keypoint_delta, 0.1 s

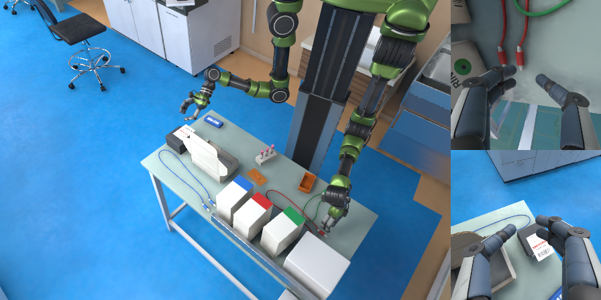R -202 1063 1114, -74 65 -18, -39 -18 90, 30, tips 0 -24 145, 12 23 146, -12 23 146. L 469 1286 622, -12 96 -26, 80 25 54, 29, tips 0 24 146, 12 -22 147, -12 -22 147. Base. Camera 2206, 0 77 64, 100 0 0

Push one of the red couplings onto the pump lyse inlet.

R500500500502501496499499505t500500500i500500500m500500500 L498516500511501506501502503t500500500i500500500m500500500 B500500500
